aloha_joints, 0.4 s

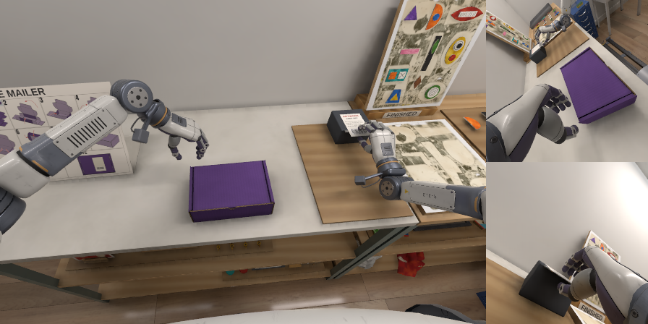R joints 52 60 -101 68 -78 -59 170, 647 -472 937, 89 -1 -46, 46 -1 89, 23, tips 15 28 125, 21 66 125, 4 66 125, -12 66 122, -28 68 110. L joints 62 35 -64 86 87 -72 -42, 563 106 992, -1 9 -100, -10 99 9, 40, tips 15 -19 125, 21 -74 125, 4 -74 125, -12 -75 122, -27 -77 109. Torso joints 796. Base. Head -6 52. Camera 125 -7 1501, 61 -6 -79, -10 -100 0
[1.079, 0.606, -1.122, 1.498, 1.522, -1.259, -0.730, 0.42, 0.015, -0.019, 0.125, 0.021, -0.074, 0.125, 0.004, -0.074, 0.125, -0.012, -0.075, 0.122, -0.027, -0.077, 0.109, 0.899, 1.040, -1.768, 1.186, -1.370, -1.027, 2.970, 0.24, 0.015, 0.028, 0.125, 0.021, 0.066, 0.125, 0.004, 0.066, 0.125, -0.012, 0.066, 0.122, -0.028, 0.068, 0.110, 0.796, 0.000, 0.000, 0.000, -0.099, 0.906]

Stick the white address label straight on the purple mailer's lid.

[1.079, 0.605, -1.122, 1.497, 1.522, -1.259, -0.730, 0.42, 0.016, -0.018, 0.124, 0.021, -0.074, 0.125, 0.004, -0.074, 0.125, -0.012, -0.074, 0.122, -0.027, -0.077, 0.109, 0.899, 1.040, -1.769, 1.186, -1.370, -1.027, 2.970, 0.10, 0.015, 0.035, 0.125, 0.021, 0.059, 0.125, 0.004, 0.057, 0.125, -0.012, 0.057, 0.122, -0.028, 0.058, 0.110, 0.796, 0.000, 0.000, 0.000, -0.098, 0.906]
